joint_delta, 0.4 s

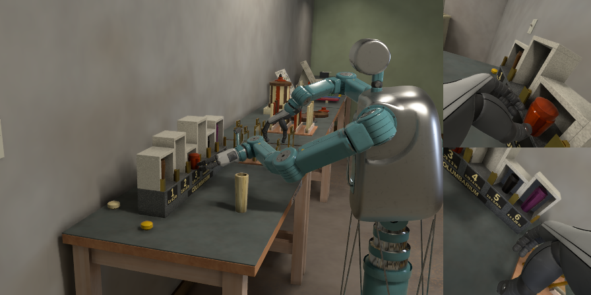R joints 124 64 -114 127 61 -66 71, 501 -259 143, -1 0 -100, 100 -1 -1, 56, tips 15 11 124, 22 82 126, 4 82 125. L joints 68 0 -68 65 -21 -97 165, 705 102 108, 92 1 -38, 1 -100 1, 24, tips 15 -27 125, 21 -66 125, 4 -67 125. Torso joints 237. Base. Camera 89 1712 612, 31 -92 -25, -95 -32 1

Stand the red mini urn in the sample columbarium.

R500500500500500500500501t500500500i500500500m500501500 L510488503457498529504489t500493499i500505499m500505500 B500500500
